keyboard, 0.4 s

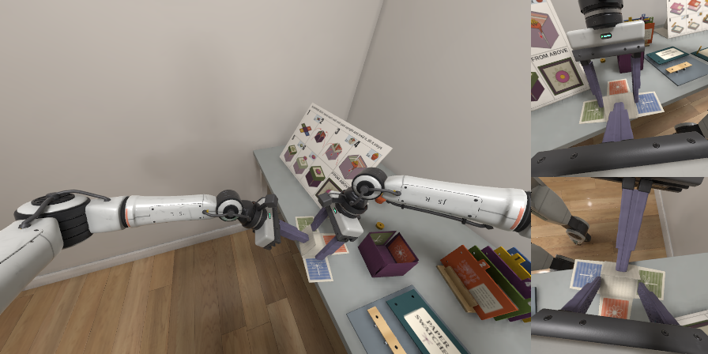R 161 519 290, -28 96 -1, -4 0 100, 85. L 115 491 286, 79 62 3, 4 -1 -100, 0. Base. Camera 1315, 0 65 76, 100 0 0

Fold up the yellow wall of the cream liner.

L> d22 f12 w1
